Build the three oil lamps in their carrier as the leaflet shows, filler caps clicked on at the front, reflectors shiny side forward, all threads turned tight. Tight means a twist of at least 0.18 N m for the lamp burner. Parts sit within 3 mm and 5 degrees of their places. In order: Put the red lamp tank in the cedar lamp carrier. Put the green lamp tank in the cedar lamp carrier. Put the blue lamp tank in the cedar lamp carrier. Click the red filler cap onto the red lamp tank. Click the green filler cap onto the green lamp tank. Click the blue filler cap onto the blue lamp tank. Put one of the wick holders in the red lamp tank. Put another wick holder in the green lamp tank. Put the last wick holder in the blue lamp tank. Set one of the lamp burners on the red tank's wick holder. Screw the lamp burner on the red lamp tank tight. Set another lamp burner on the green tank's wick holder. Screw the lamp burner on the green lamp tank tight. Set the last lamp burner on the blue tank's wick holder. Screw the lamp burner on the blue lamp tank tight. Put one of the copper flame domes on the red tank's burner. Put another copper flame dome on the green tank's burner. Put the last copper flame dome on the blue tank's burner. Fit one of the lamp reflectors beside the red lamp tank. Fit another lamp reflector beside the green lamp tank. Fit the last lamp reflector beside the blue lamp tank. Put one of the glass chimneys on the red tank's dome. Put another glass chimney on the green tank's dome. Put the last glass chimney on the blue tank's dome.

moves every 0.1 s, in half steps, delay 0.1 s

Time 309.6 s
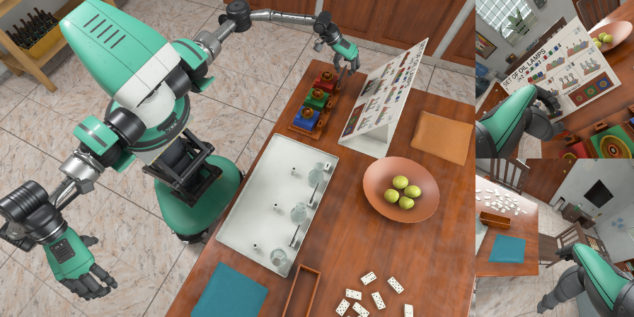C562 R404663274500600500552500415096t515488623i521606624m504606625r487607622l472604602e336679299 L584723459510599494411512545027t515475624i523433626m507433625r490460561l478460555e483686509

L463496389r500500502
L463498389r500500502l501500502
L463498389r500500502
L465498387500502500500r500500502l500500502
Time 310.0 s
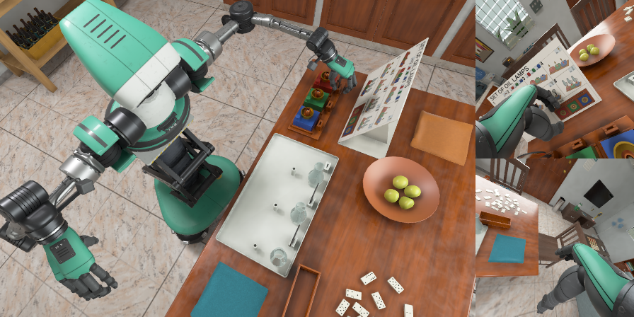C562 R404663274500600500552500415096t515488623i521606624m504606625r487607622l472604602e337679299 L576722436510599494412512545027t515474624i523432625m507432625r490460564l478461557e486686507

L463498389l500500502
L463496389r500500501
L463496389e546490452
L463498389500502500500e548484444
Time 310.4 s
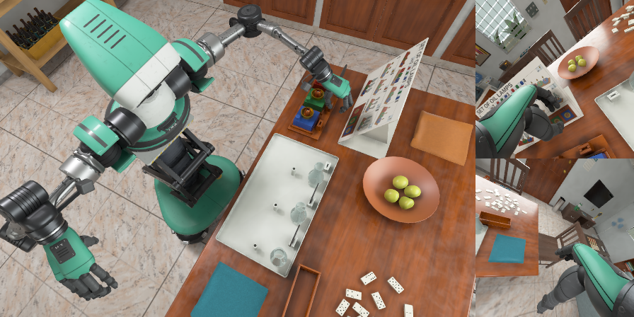C562 R404663274500600500552500415096t515488623i521606624m504606625r487607622l472604602e336679299 L567722411510599494412511546027t515474624i523432625m507432625r490460566l478461560e496685497

L463496389
L463500389
L465496387
L463496389
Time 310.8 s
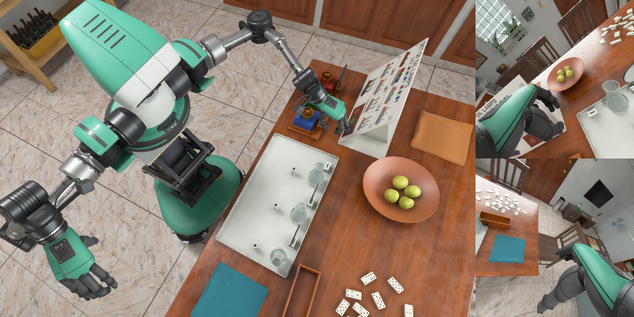C562 R404663274500600500552500415096t515488623i521606624m504606625r487607622l472604602e336679299 L559721388510599494412511547027t515474624i523432625m507432625r490460566l478461560e505683483

L462496390499502498500
L462498390e530488413
L464498390e525484404
L465496387
